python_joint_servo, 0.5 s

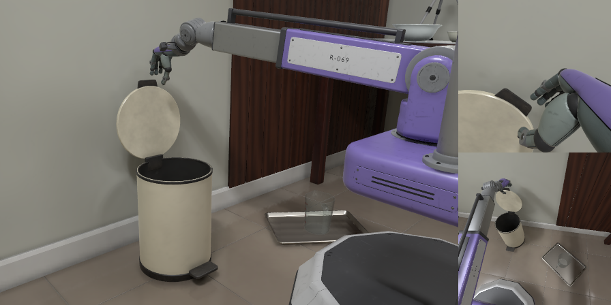R joints -9 96 193 -16 -38 19, 891 108 633, 37 -3 -93, 93 -4 37, 50, tips 15 15 122, 21 80 123, 4 80 123, -12 81 119, -27 82 106. Torso joints 213. Camera -248 886 787, 68 -67 -29, -69 -72 3
arm.servo_j([-0.153, 1.669, 0.193, -0.285, -0.671, 0.325])
arm.gripper.move(0.050)
arm.move_thumb(0.015, 0.015, 0.122)
arm.move_index(0.021, 0.080, 0.123)
arm.move_middle(0.004, 0.080, 0.123)
arm.move_ring(-0.012, 0.081, 0.119)
arm.move_little(-0.027, 0.082, 0.106)
torso.move(0.213)

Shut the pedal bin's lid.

arm.servo_j([-0.177, 1.609, 0.212, -0.274, -0.599, 0.319])
arm.move_little(-0.027, 0.081, 0.106)
